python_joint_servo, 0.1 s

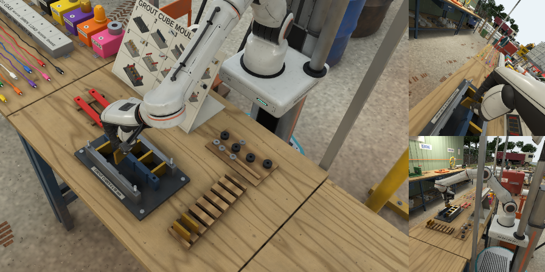R joints -13 37 77 -69 91 85, 717 -8 137, 1 -6 -100, 9 -99 6, 0, tips 22 54 176, 24 77 178, 9 64 89, -14 60 79, -31 60 72. Torso joints 493. Base. Camera 1090 584 1011, -50 -40 -77, -69 72 7
arm.servo_j([-0.219, 0.647, 1.344, -1.196, 1.590, 1.477])
arm.gripper.move(0.000)
arm.move_thumb(0.022, 0.054, 0.176)
arm.move_index(0.024, 0.077, 0.178)
arm.move_middle(0.009, 0.064, 0.089)
arm.move_ring(-0.014, 0.060, 0.079)
arm.move_little(-0.031, 0.060, 0.072)
torso.move(0.493)
base.move(0.000, 0.000, 0.000)

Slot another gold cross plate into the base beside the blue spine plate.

arm.servo_j([-0.177, 0.725, 1.233, -1.222, 1.717, 1.474])
arm.move_thumb(0.024, 0.070, 0.170)
arm.move_index(0.026, 0.061, 0.171)
